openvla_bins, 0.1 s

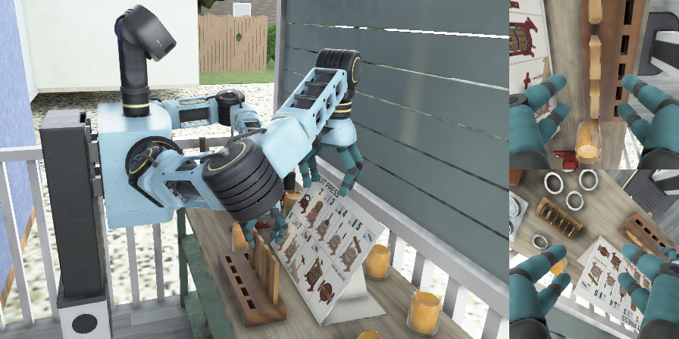R 146 25 846, -2 94 34, -84 -20 50, 57, tips 19 -37 131, 19 37 132, -19 36 131, -19 -36 131. L 23 186 1159, -2 94 34, -95 8 -29, 57, tips 19 37 131, 19 -37 131, -19 -36 131, -19 36 131. Base. Camera 742, 2 -94 -34

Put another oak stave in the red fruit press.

128 128 128 128 128 128 130 128 128 128 128 128 128 128 128 128 128 128 128 128 128 128 128 128 128 130 128 128 128 128 128 128 128 128 128 128 128 128 128 128 128
